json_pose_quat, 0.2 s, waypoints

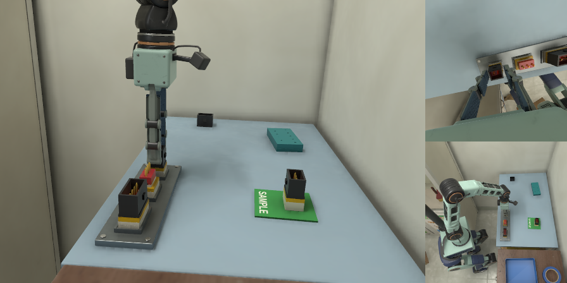R 420 83 67, 0 0 -100, -34 -94 0, 44. Base. Camera 306 -566 301, 31 90 -32, 95 -31 4
{"arm": {"position": [0.420, 0.083, 0.067], "rotation": [0.001, -0.985, 0.175, 0.002], "gripper": 0.044}, "base": [0.000, 0.000, 0.000]}

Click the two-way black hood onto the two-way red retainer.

{"arm": {"rotation": [0.002, -0.985, 0.174, 0.002]}}
